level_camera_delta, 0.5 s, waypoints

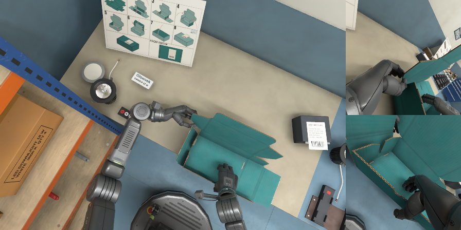R 196 981 -47, -4 100 -9, 29 9 95, 66, tips 15 6 124, 20 90 125, 4 85 125, -12 87 122, -27 86 110. L 93 893 160, 73 23 -64, -58 -27 -77, 7, tips 17 -50 117, 20 -67 125, 4 -77 124, -13 -91 121, -28 -93 108. Base. Camera 1762, 1 97 22, 100 -1 0

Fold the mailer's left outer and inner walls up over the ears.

R501512496491499501514t500492499i501499500m500510500r500504500l499506498 L507490480499491485532t498535507i501492501m500502501r500517500l500516501 B500500500
